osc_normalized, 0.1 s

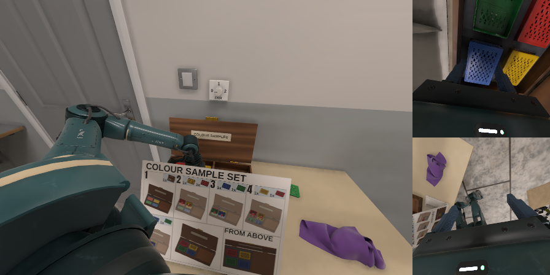R 332 -401 415, 0 1 -100, -34 -94 0, 110. L 383 355 48, 8 -2 -100, 86 51 6, 64. Base. Head 40 33. Camera 98 57 550, 64 54 -55, 64 -77 0

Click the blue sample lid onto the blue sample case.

[0.000, 0.000, 0.000, 0.000, 0.000, 0.000, -1.00, 0.000, 0.002, -0.004, 0.006, 0.014, 0.000, -0.03, 0.000, 0.000, 0.000, 0.000, 0.000]
